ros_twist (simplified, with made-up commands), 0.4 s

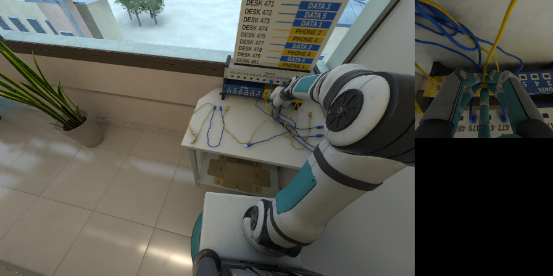R 671 -126 110, 65 -8 -76, 70 46 55, 16, tips 0 -16 145, 15 -3 146, 8 10 146, -11 17 145, -12 -4 148. Base. Camera 14 193 616, 58 5 -81, 9 -100 0

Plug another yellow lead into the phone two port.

twist: {linear: {x: 0.047, y: -0.006, z: -0.071}, angular: {x: -0.07, y: 0.00, z: 0.08}}
gripper: {position: 0.001}
thumb: {thumb_x: 0.000, thumb_y: -0.011, thumb_z: 0.009}
index: {index_x: 0.017, index_y: -0.006, index_z: 0.012}
middle: {middle_x: 0.010, middle_y: 0.013, middle_z: 0.012}
ring: {ring_x: -0.010, ring_y: 0.013, ring_z: 0.010}
little: {little_x: -0.017, little_y: -0.007, little_z: 0.012}
cmd_vel: {linear: {x: 0.000, y: 0.000}, angular: {z: 0.000}}
